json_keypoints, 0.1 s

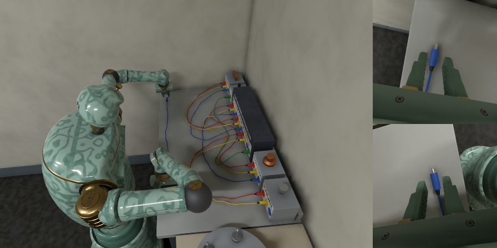R 297 -115 51, -5 -39 -92, -99 12 0, 24. L 380 658 50, 4 38 -92, 99 -11 0, 24. Base. Camera 354 -653 989, 8 73 -68, 98 -17 -7
{"right": {"points": [302.6, -68.4, 161.7, 318.8, -117.7, 51.3, 274.8, -112.4, 51.3]}, "left": {"points": [374.7, 611.9, 160.8, 402.1, 655.2, 50.1, 358.0, 660.0, 50.0]}, "base": [0.0, 0.0, 0.000]}

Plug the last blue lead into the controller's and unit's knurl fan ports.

{"right": {"points": [302.2, -68.5, 144.8, 318.8, -117.7, 34.4, 274.8, -112.8, 34.5]}, "left": {"points": [374.6, 612.1, 143.7, 401.8, 655.6, 33.0, 357.6, 660.2, 32.9]}}
